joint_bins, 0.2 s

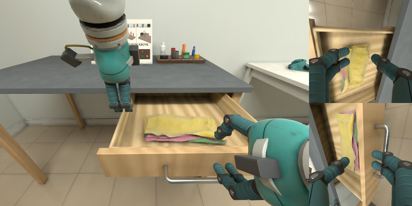R joints 13 26 -41 143 -10 -100 -133, 346 -131 861, 67 2 -74, -74 -1 -67, 42, tips 0 -30 146, 12 29 147, -12 29 147. L joints 116 41 -115 115 -113 56 111, 470 72 916, 45 3 -89, 89 5 45, 41, tips 0 29 145, 12 -28 147, -12 -28 147. Torso joints 483. Base. Head 0 32. Camera 199 0 1061, 85 0 -52, 0 -100 0

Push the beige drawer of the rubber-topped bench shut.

87 109 126 129 86 166 104 83 128 128 128 128 128 128 128 128 128 130 141 124 142 113 129 134 83 128 128 128 128 128 128 128 128 128 128 128 128 128 128 128
